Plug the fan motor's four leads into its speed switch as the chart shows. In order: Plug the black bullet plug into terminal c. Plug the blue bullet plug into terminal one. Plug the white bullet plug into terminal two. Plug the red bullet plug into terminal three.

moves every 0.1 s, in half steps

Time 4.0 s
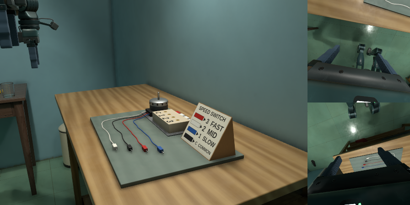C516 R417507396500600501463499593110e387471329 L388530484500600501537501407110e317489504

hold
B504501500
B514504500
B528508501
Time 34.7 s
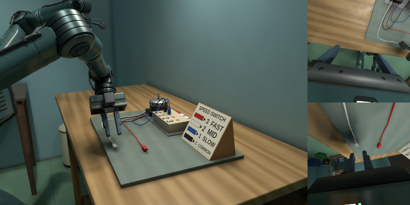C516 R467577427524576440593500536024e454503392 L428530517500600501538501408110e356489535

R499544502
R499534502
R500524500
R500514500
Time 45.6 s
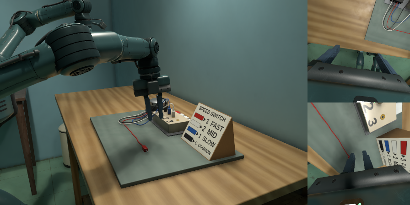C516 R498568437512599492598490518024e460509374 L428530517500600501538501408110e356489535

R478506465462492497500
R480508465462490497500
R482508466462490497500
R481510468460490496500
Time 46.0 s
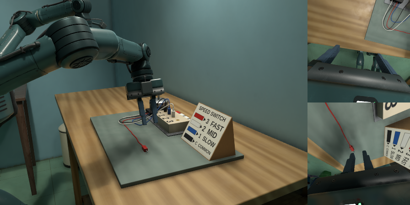C516 R494569429516593466596494526024e458506379 L428530517500600501538501408110e356489535

R480512470463490495500
R485514474465490496500
R490514478470492498500
R493512486479496498500
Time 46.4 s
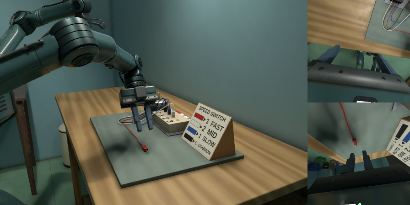C516 R491572424521580445594499534024e457507386 L428530517500600501538501408110e356489535

R495508491486498498500
hold
R500502500
hold
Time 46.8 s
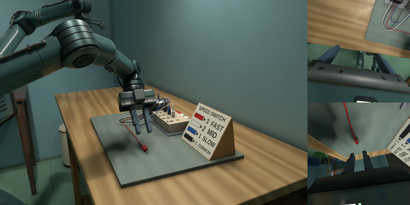C516 R490573423522577440594500535024e457507388 L428530517500600501538501408110e356489535

hold
R500510500500498500500
R500524500
R500538500500498500500
R500546500500498500500
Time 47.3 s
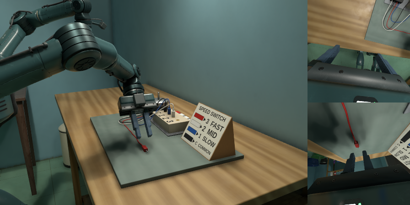C516 R490578423523577440593500536024e458510388 L428530517500600501538501408110e356489535

R498544499
R498536499
R500522500
R500514500
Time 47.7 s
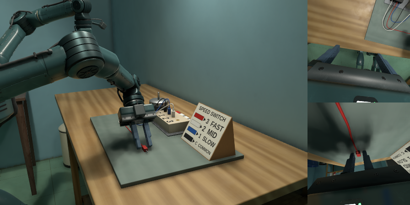C516 R490585423523576440593500537024e459514389 L428530517500600501538501408110e356489535

hold
hold
hold
R500504500500498500476
hold
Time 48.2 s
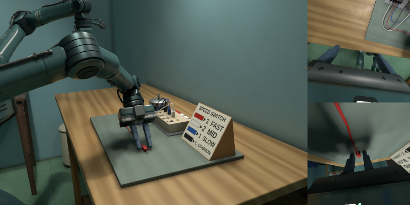C516 R490585423524576440593500537024e459514389 L428530517500600501538501408110e356489535

hold
hold
hold
hold
R500500500501500503500
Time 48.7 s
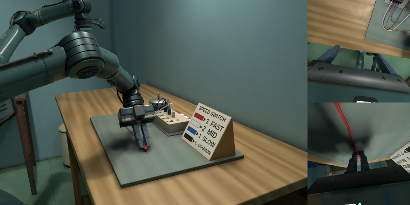C516 R490585423525576440593499537011e459514389 L428530517500600501538501408110e356489535

R500494500
R499482502504502502500
R500468504511504500500
R503464508519506502500
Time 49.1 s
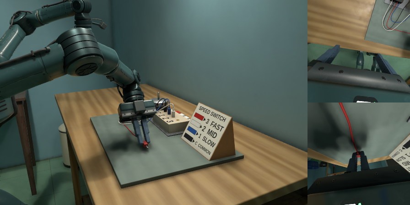C516 R490581423523580444593498536011e459512387 L428530517500600501538501408110e356489535

R506464511526506505500e499474467
R508468517531508504500
R509472519535510504500
R510476522537510505500
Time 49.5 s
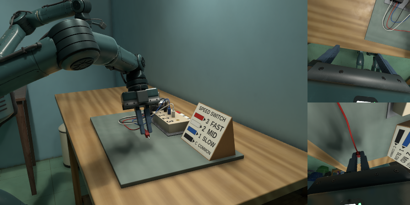C516 R492574427517591463596494529011e459508379 L428530517500600501538501408110e356489535

R513478525537510505500
R514478528536510502500
R516480529538510503500
R518480529537510505500
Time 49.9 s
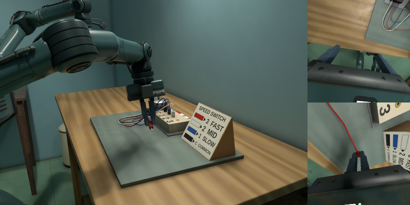C516 R495570433512599489598490520011e460508371 L428530517500600501538501408110e356489535

R518482529537510505500
R517482531537510505500
R520484530537510505500
R521486533538510503500
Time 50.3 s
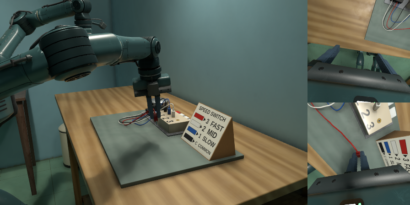C516 R499566440509598515599490510011e461511365 L428530517500600501538501408110e356489535

R523486534538510503500
R521488533537508505500
R523490534537508505500
R522492535538510503500
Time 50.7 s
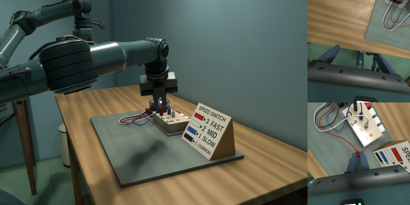C516 R504563447508591541600492500011e462516360 L428530517500600501538501408110e356489535

R523494534538510503500
R521500533537510505500e503528482
R522506531537510505500
R519510528535510504500
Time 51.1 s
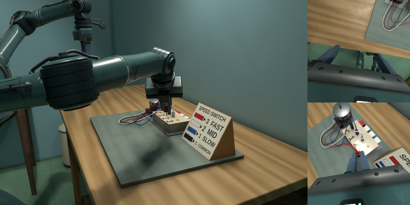C516 R509563454509577563600496491011e463522356 L428530517500600501538501408110e356489535

R515514522533508503500
R509514515527506503500
R503510508519506502500
R501506503511504500500
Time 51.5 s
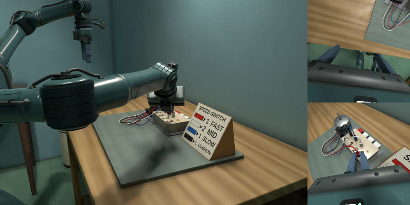C516 R510566456511565575599500486011e463530352 L428530517500600501538501408110e356489535

hold
hold
hold
R510502507
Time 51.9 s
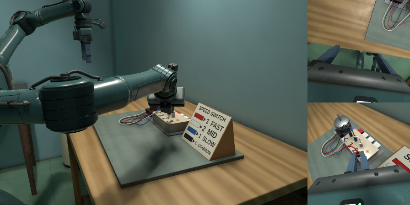C516 R511566456511564576599500486011e463531352 L428530517500600501538501408110e356489535

R521502511
R532504518
R536506518
R529508514
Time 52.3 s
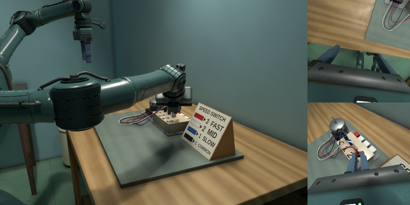C516 R517567460511564576599500486011e464532358 L428530517500600501538501408110e356489535

R517512507
R507510503
R502510501
R500510500
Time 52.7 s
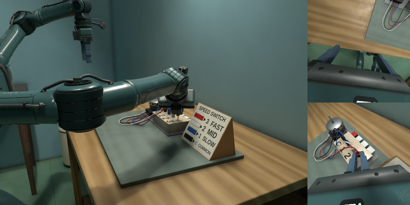C516 R519569461511564576599500486011e465534361 L428530517500600501538501408110e356489535

R500512500
R500510496
R499510493
R502510496
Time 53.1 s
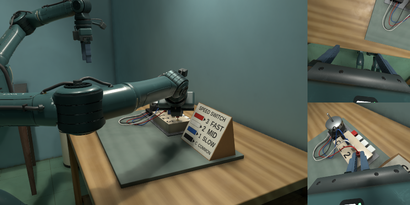C516 R518571460511564576599500486011e465535360 L428530517500600501538501408110e356489535

R502508501
R502508501
hold
R502504501500500500500
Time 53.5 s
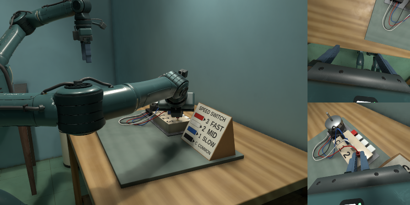C516 R519571460511564576599500486011e465535360 L428530517500600501538501408110e356489535

hold
hold
R501508498
R501516498
R501524498
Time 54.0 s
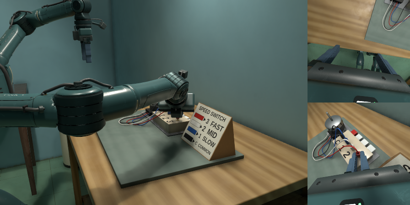C516 R519572460511563577599500486011e465536360 L428530517500600501538501408110e356489535

R501530498
R502538496
R500538496
R500538496
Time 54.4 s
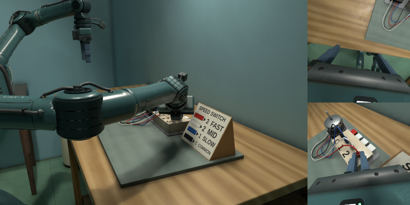C516 R519573460512562578599499486011e465538359 L427530517500600501538501408110e356489535

R502536496
R501524498
R500512500
R502502501
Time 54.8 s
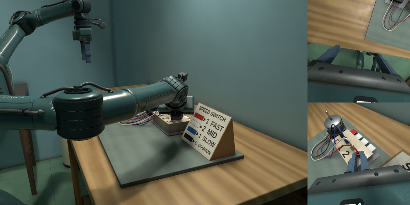C516 R519573460511562577599500486011e465537360 L428530517500600501538501408110e356490535

R502494501
R502492501
hold
hold
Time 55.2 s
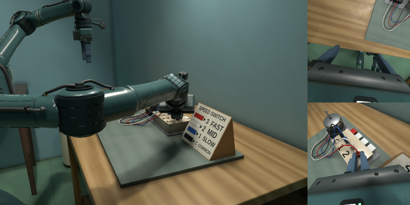C516 R519573460510565576599500486011e465536361 L428530517500600501538501408110e356490535

R500500500500500500500
hold
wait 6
R500500500500500500513
hold
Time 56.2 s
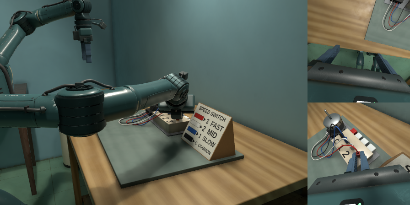C516 R519573460510565576599500486015e465536361 L428530517500600501538501408110e356489535

hold
hold
R500500500
R500490496
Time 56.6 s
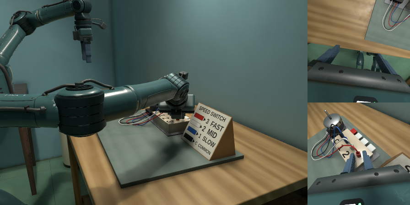C516 R519573460510565576599500486024e465536361 L428530517500600501538501408110e356489535

R498478488
R498462480
R498450475
R497436471
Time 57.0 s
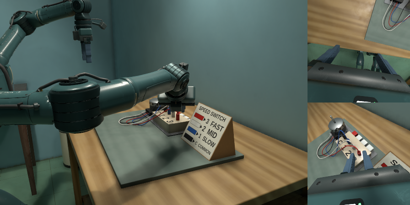C516 R518564456510565576599500486024e464533357 L428530517500600501538501408110e356489535

R496426470
R496424470
R497430472
R498448480
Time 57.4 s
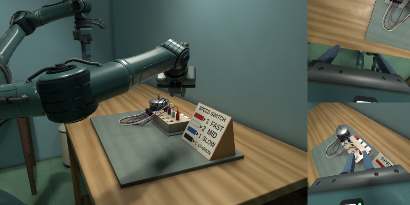C516 R517549450510565576599500486024e463526352 L428530517500600501538501408110e356489535

R498466488
R501484494
hold
hold
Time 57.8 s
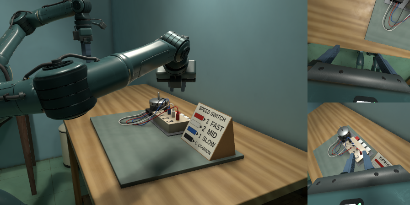C516 R517546448510565576599500486024e462524352 L428530517500600501538501408110e356489535

hold
hold
hold
hold
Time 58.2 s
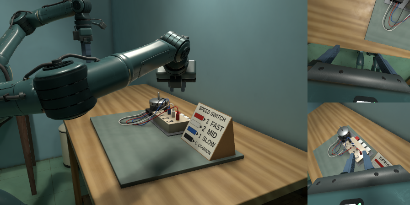C516 R517546449510565576599500486024e462524352 L428530517500600501538501408110e356489535

hold
hold
hold
hold
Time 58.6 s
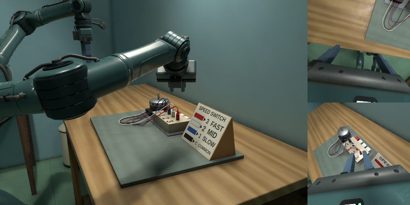C516 R517546449510565576599500486024e462524352 L428530517500600501538501408110e356489535

done
